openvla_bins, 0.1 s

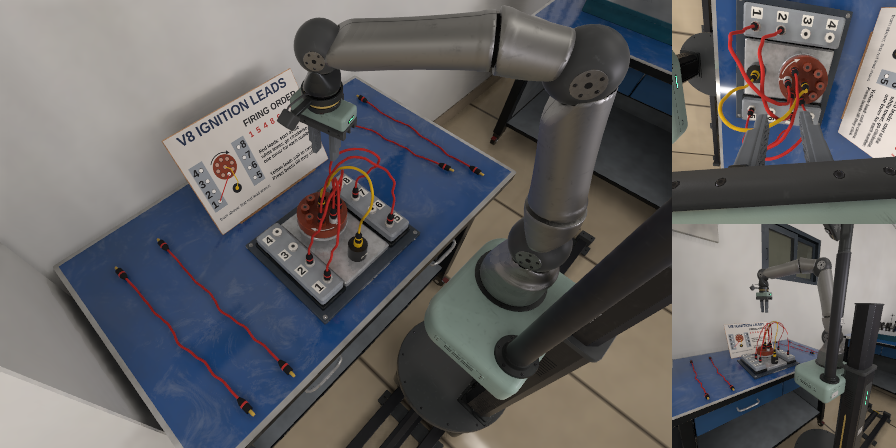R -21 -145 787, 2 53 85, -85 -44 29, 30. Base. Camera 1768, 0 -57 -82

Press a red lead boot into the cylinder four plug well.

128 128 128 128 128 128 70 127 151 128
